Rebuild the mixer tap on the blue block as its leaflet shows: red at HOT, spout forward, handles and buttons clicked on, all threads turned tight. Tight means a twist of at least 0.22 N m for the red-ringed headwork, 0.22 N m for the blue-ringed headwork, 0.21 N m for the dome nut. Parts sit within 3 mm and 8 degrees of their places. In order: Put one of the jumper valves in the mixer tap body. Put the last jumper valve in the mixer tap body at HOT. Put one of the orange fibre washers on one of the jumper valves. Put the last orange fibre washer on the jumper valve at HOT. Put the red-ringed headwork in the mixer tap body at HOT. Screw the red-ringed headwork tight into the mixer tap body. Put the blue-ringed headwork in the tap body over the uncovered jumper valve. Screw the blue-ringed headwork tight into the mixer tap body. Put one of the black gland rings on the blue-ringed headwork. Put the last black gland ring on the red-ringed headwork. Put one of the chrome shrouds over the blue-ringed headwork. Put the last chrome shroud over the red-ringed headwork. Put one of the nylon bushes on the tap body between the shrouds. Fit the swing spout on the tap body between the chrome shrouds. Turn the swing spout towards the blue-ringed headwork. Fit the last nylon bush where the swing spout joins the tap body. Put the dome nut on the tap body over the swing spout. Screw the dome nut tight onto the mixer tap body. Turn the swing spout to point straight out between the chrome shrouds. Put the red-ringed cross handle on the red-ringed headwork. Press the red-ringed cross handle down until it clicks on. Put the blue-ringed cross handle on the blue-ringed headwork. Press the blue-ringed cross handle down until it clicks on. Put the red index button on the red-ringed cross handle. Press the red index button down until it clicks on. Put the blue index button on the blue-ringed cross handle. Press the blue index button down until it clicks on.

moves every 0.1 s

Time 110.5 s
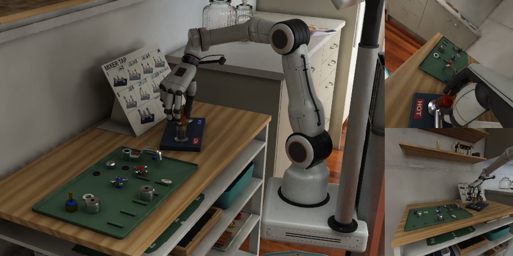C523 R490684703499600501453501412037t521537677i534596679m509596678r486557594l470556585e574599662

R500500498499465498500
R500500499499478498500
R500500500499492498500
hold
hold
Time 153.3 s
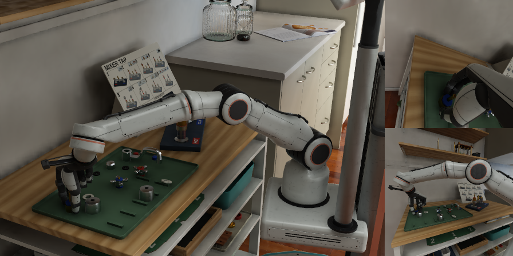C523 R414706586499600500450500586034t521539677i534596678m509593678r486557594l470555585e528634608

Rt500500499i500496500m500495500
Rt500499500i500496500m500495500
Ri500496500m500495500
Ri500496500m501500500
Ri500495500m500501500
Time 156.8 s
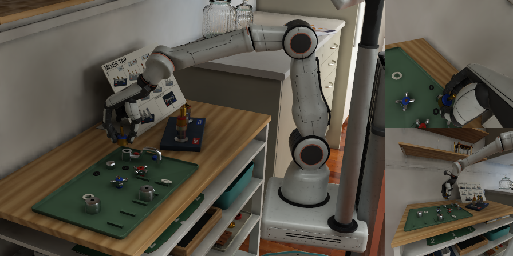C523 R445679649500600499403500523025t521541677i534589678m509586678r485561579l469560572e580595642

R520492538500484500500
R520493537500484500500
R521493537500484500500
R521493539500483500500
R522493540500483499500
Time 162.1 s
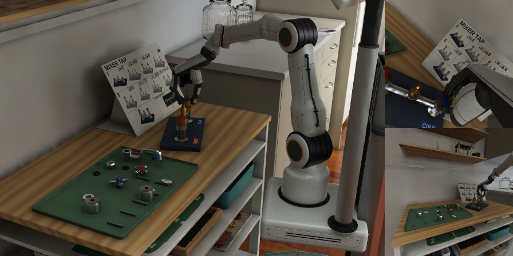C523 R493684748500600499404500530024t520541677i533588678m509585678r485561579l469560572e582597660

R501500498502528499500
R501500498501526499500
R501500498501524500500t504518496
R501500498501523500500
R500500498500521499500
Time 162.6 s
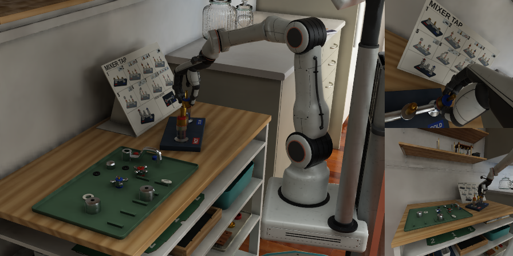C523 R493683748499600500429499570024t521541677i533588678m509585678r485561579l469560572e586595652

R500500498500522499500
R500500498500523499500
R500501498500525499500
R500500498500527499500
R500500498500532499500
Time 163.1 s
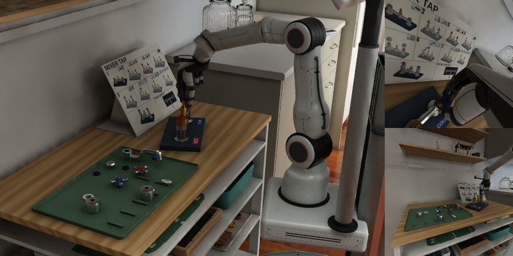C523 R493683748498600500466499594024t521541677i533589678m509585678r485561579l469560572e585595651

R500500498500538499500
R499500499500543499500
R499500499500546498500
R499500499500547498500
R499500499499546499500
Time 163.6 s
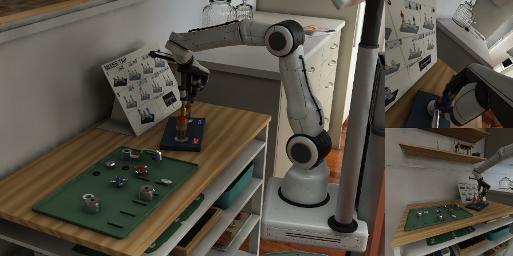C523 R493684747499600501544499590024t521541677i533589678m509585678r485561579l469560572e569599659

R499500500499545499500
R499500500499544499500
R499500500499543499500
R500500500499539500500
R500500500500536500500
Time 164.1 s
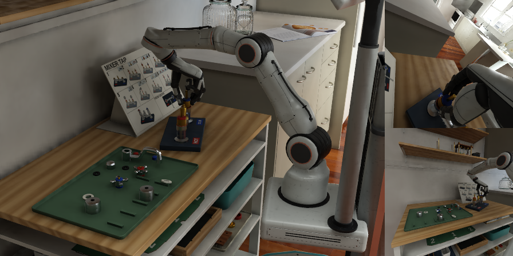C523 R493684747500600502595500530024t521541677i533589678m509585678r485561579l469560572e549614673

R500499500499531500500
R500500501499523500500
R501500501500511500500
R501500501500503500500
hold
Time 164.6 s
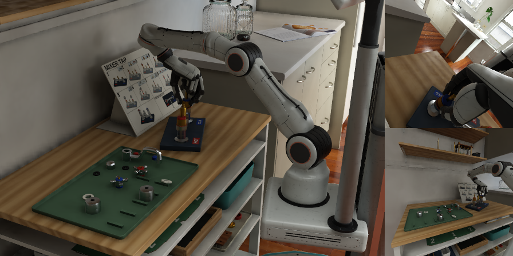C523 R493684747501600501600499496024t521541677i533589678m509585678r485561579l469560572e543623681

hold
Rt502510497i500496498m500496498
Rt500501500i500499500m500499500
R501500501500498501500t500499500i500501500m500501500
R501500501500495500500t500499500i499502500m500502500
R501500500500486500500t500498500i500502500m500503500
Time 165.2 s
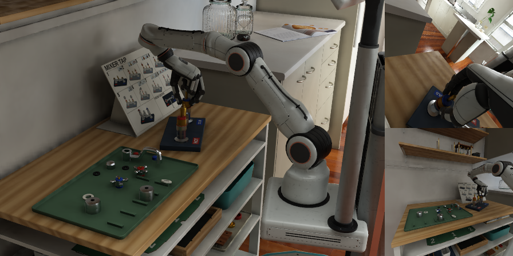C523 R493684747501600501600499500028t521539677i533590678m509587678r485561579l469560572e543622680

R501499500500476500500t500498500i500503500m500503500
R501498500500468501500t501495499i500505500m500509500r500499502l500499502
R501498500501463501500t501496499i500504500r500497509l501497507
R501497499501459501500t501499500m500505500r500498506l501498505
R501497499501457501500t500502500r501496506l501498508
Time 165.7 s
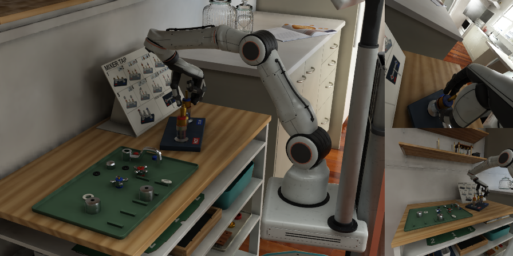C523 R493684748500600500582500557040t521534677i533596678m509596678r486558586l469557578e555608668

R501498500501455501500t500503500r501498505l501499506
R501498499501455501500
R501497499501454501500r500500503
R501497500501453501500r499500502l500499501
R501498500500457501500r499501502
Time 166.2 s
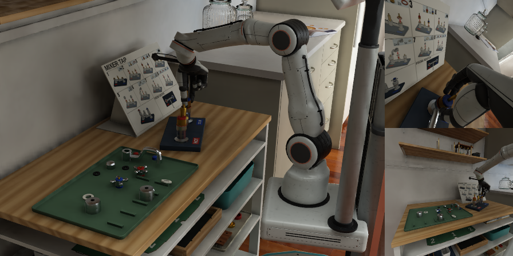C523 R493684748501600500510500599037t522537677i533596678m509596678r486556592l470556584e576597655

R501498500500462502500r500501502
R501498500501467502500
R502498500501470502500
R502498500500473501500
R501498501500476501500
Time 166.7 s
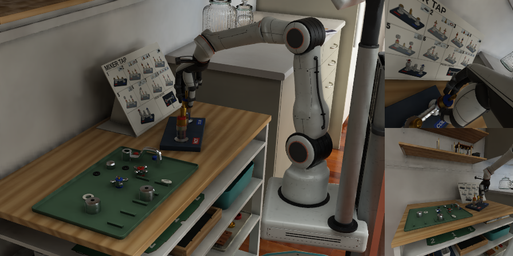C523 R493684747501600500450501587037t522537677i533596678m509596678r486557594l469555584e585595651

R501499501500477502500
R501499500500478502500
R501499500500478501500
R501499500500478500500
R500499500499477501500
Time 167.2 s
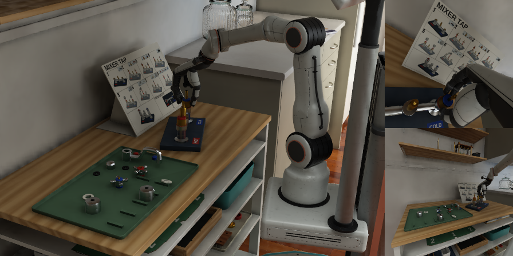C523 R493684748501600501419500558037t522537677i533596678m509596678r486557594l469555584e585595654

R500498500499474501500
R500499500499472501500
R500499500499470501500
R500499500499467501500
R500499500499463500500
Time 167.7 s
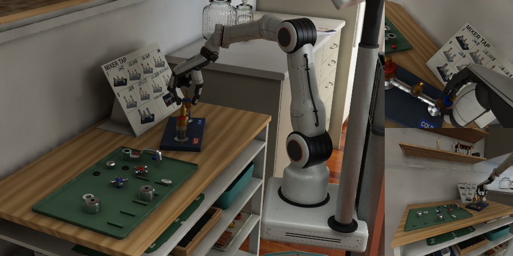C523 R493684748500600501400500507037t522537677i533596678m509596678r486557594l469555584e580598665

R500499500499459500500
R500500499498457500500
R501500499498456500500
R501500499498458499500
R500499499498460499500
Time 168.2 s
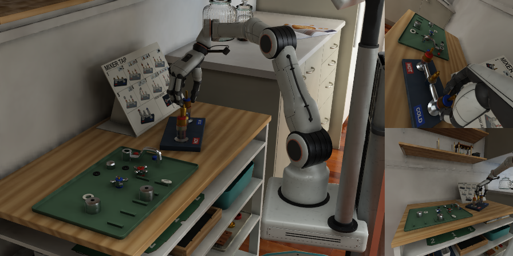C523 R493684748500600502425501434037t522537677i533596678m509596678r486557594l469555584e569610685

R500500499498465499500
R500500499498471499500
R500499499499483499500
hold
R501499498499499498500
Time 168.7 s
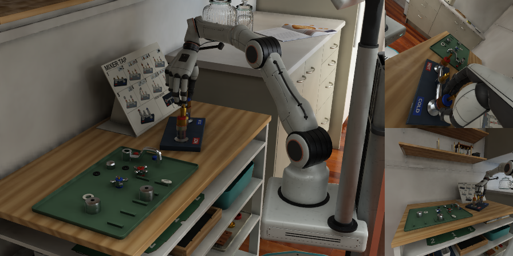C523 R492684748500600501458501409037t522537677i533596678m509596678r486557594l469555584e560620694

hold
hold
Rt500503500i500497500m500497500
Rt500505500i500495500m500495500
Ri500494500m500495500
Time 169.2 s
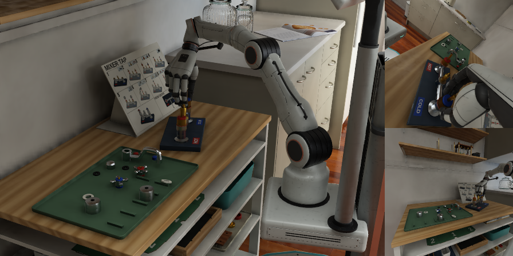C523 R493684747501600500459501409033t522539677i533593678m509593678r486557594l469555584e559621694

R501499499500501500500t500499500i500494500m500495500
R500499499500503500500i500494500m500495500
R500499499500507501500i500500499m500495500
R501499499500516501500t500508499i500497499m500499499r500500499
R502499500501526500500t501514497i499494498m499497498r500500496l501501497
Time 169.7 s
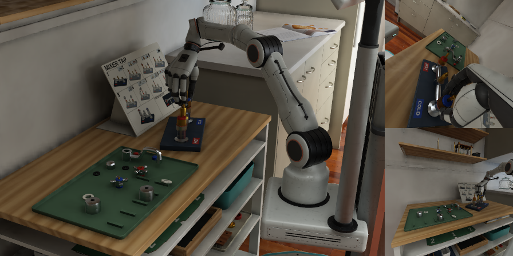C523 R492685747501600500447500415029t521538677i534589678m509588678r486557593l469555584e562618692

R502498500501534500500t501518496i499491498m499494497l501501496
R501498500501538501500i498490497r500500496
R501498499501541501500t503516496i498489497m500493497r500500496l501501496
R502498499502543501500r500500496
R502498499502544501500r499501496l501501497
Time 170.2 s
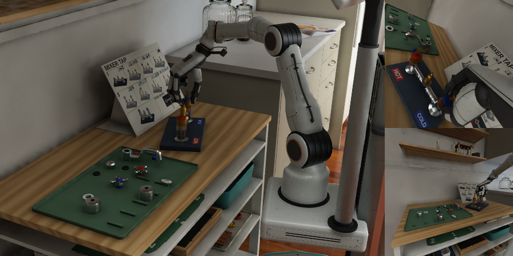C523 R493684748502600499404502471025t520541676i534589678m509587677r486557587l470557578e574603676

R502498499502542501500m500494498r499501496l500501497
R502498499502538501500
R502498499502534501500r500501496l500501497
R502498499502531500500
R502498499502528500500t504516496r500502497l500501498
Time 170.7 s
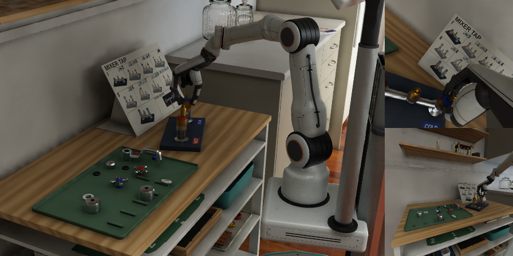C523 R493684748500600498408501539025t521541676i534589678m509587677r486558581l469558574e583596658

R502498499502526500500
R501499499502524499500
R501498499501523499500r499502499
R501498498501522499500
R501499498501522499500
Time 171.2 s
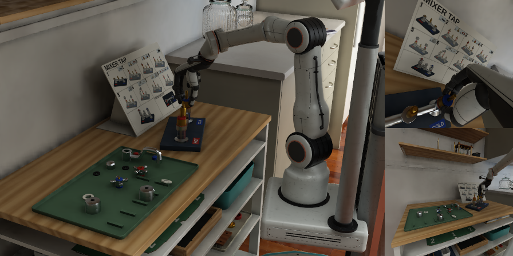C523 R493684748499600500434500575025t522541676i534589678m509587677r486561580l469559573e586595651

R501499499501522499500
R501499499500524499500
R501498499500527499500
R501499499501532499500
R501499499501536499500
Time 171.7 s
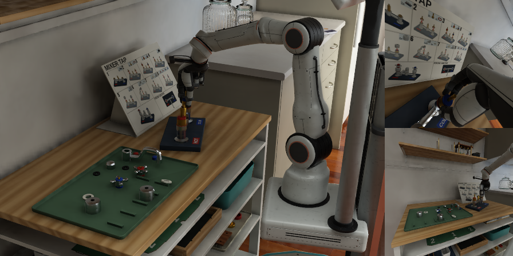C523 R493684748498600500478500598025t522541677i534589678m509587677r485561580l469559573e583595651

R501498499500540498500
R501498499500545498500
R501498499500546499500
R501498499500546499500
R501498499499545498500t501516496i498488497m500496499l500500499
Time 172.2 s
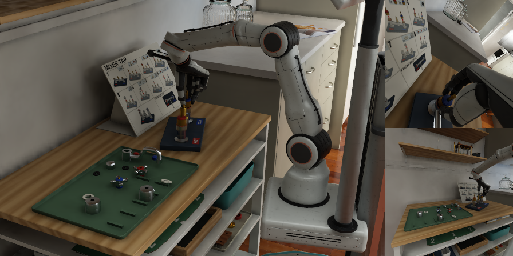C523 R493684747498600501556500583025t522541677i534589678m509586677r485561580l469559573e566601661

R500498499499545498500
R500498499499544499500
R501499499499541499500
R501499499499537499500
R501498499499533500500
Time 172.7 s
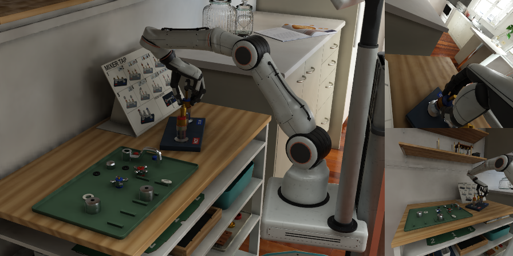C523 R493684747500600502598499519025t521540677i534588679m509586678r485561579l468559572e547617676

R501499499499525500500
R501499499499513500500
Rt504518495
Rt504516496i498490497m500497499
hold
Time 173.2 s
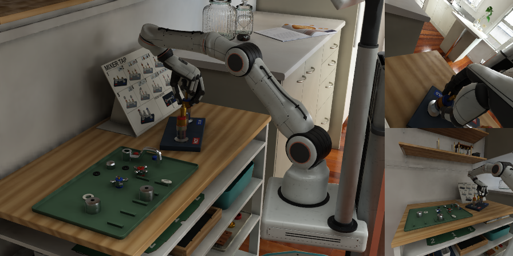C523 R493684747501600501600499496025t521540677i534588679m509586678r485561579l468559572e543623681

Rt502510498i498494498m500498499
Rt500502500i500499500m500499500
R501499499501499500500t499499500i500501500m500501500
R501499499501497500500t500499500i500501500m500502500
R501499499500492500500t500499500i500502500m500503500
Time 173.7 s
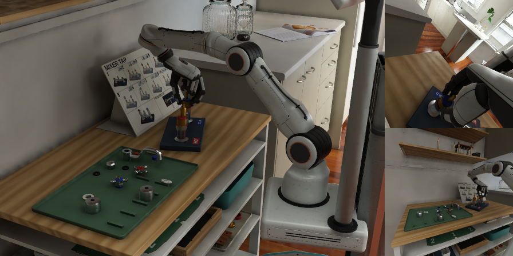C523 R494684747501600501600499500029t521538677i534590679m509588678r485561579l468559572e543622680

R501499500499483500500t500498500i500503500m500503500
R501498500500473500500t500495499i500507499m500507500r500498503l501498503
R501498499501466501500t500496499r500499505l501498505
R501498499501462501500t500498499i499503499r501496506l501498508
R501498499500458501500t500502500m500502500r500498508l501499507
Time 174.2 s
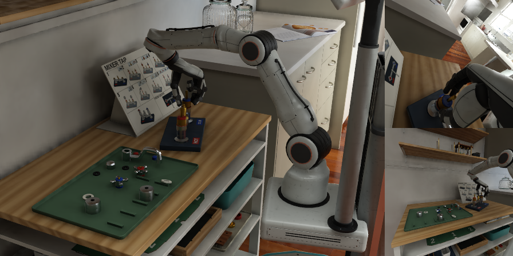C523 R493684747500600500584500555041t521534676i534596678m509595678r486558585l469557579e553610670

R500498500500456500500t500504500r500500506
R501498500501455501500r500501505
R501498499501455501500r500500503l501500502
R501498499501454501500r500500503
R501498500501454502500r500499502l501500502
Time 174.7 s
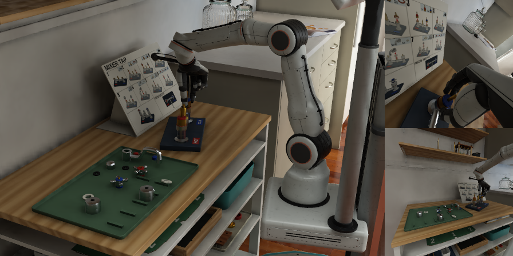C523 R493684747501600500513500599037t521537676i533596678m509596678r486558593l470556583e573598656

R501498500501458502500l500499502
R501497500501464502500r500499501
R501499500500468501500
R501499500500471501500
R501498500500474502500l501500500
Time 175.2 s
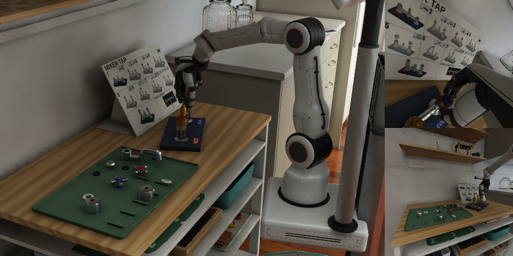C523 R493684747501600500451500587037t521537676i533596678m509596678r486557594l469555585e585595651

R501498500500477502500
R501499501500478501500
R501499501500478501500
R501499501500478501500
R501499500500478501500
